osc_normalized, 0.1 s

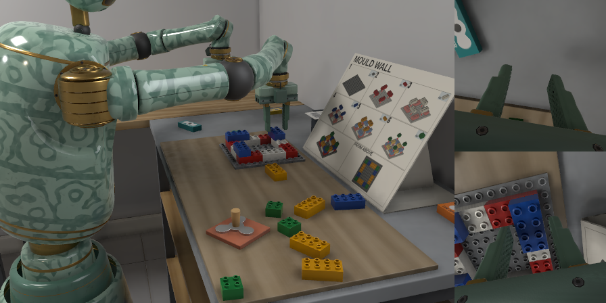R 635 1 69, 0 -1 -100, 99 -13 0, 41. L 576 284 112, 0 -1 -100, 99 -14 1, 41. Base. Camera 63 -1149 459, 32 88 -34, 93 -35 -3

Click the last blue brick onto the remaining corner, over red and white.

[-0.009, -0.097, 0.048, 0.000, -0.001, 0.082, 0.25, 0.000, 0.000, 0.000, 0.000, 0.000, 0.000, 0.25, 0.000, 0.000, 0.000]
